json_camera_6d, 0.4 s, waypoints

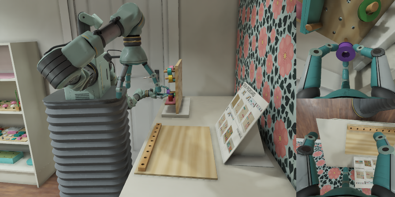R -45 -32 806, 5 96 27, 60 -24 76, 142, tips 0 -82 147, 71 41 147, -71 41 147. L 157 -50 1865, 97 -6 -22, -12 71 -70, 43, tips 0 29 146, 25 -14 146, -26 -15 146. Base. Camera 530, -5 -96 -26
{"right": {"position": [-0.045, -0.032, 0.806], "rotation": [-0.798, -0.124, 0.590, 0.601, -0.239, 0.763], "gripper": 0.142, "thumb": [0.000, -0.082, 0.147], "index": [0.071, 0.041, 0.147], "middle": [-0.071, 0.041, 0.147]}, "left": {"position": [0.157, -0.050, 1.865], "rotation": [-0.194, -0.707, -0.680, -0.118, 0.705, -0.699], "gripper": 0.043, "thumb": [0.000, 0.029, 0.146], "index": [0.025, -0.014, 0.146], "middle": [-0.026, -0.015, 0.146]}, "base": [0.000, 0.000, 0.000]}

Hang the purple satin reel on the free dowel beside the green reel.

{"right": {"position": [-0.045, -0.032, 0.806], "rotation": [-0.798, -0.124, 0.590, 0.601, -0.240, 0.762], "gripper": 0.142, "thumb": [0.000, -0.082, 0.147], "index": [0.071, 0.041, 0.147], "middle": [-0.071, 0.041, 0.147]}, "left": {"position": [0.194, -0.051, 1.857], "rotation": [-0.194, -0.707, -0.680, -0.118, 0.705, -0.699], "gripper": 0.028, "thumb": [0.000, 0.017, 0.141], "index": [0.012, -0.006, 0.140], "middle": [-0.013, -0.007, 0.141]}, "base": [0.000, 0.000, 0.000]}
